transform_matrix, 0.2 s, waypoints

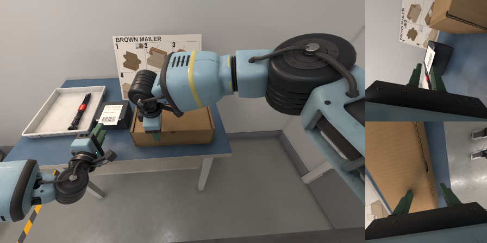R 544 64 97, 19 -1 -98, -98 1 -19, 68. L 550 266 99, 99 -2 -13, -13 0 -99, 24. Base. Camera 192 -5 526, 66 -4 -75, -6 -100 0
right matrix: -0.012 -0.981 0.192 0.544 -1.000 0.010 -0.009 0.064 0.007 -0.192 -0.981 0.097; gripper: 0.068
left matrix: -0.020 -0.134 0.991 0.550 -1.000 -0.001 -0.021 0.266 0.003 -0.991 -0.134 0.099; gripper: 0.024
base: 0.000 0.000 0.000

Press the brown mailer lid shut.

right matrix: -0.011 -0.984 0.177 0.544 -1.000 0.009 -0.012 0.063 0.011 -0.177 -0.984 0.097
left matrix: -0.020 -0.134 0.991 0.554 -1.000 0.006 -0.019 0.266 -0.004 -0.991 -0.134 0.096
